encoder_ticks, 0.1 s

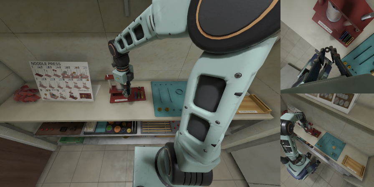R joints 0 15 38 109 -11 60 -18, 387 226 170, 0 -1 -100, 87 -49 0, 22. Torso joints 283. Base. Camera -2 137 616, 65 1 -76, 2 -100 0
2052,2214,2481,3293,1924,2731,1842,22,283,0,0,2048

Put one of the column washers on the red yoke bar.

1991,2261,2474,3178,1908,2804,1945,16,283,0,0,2048
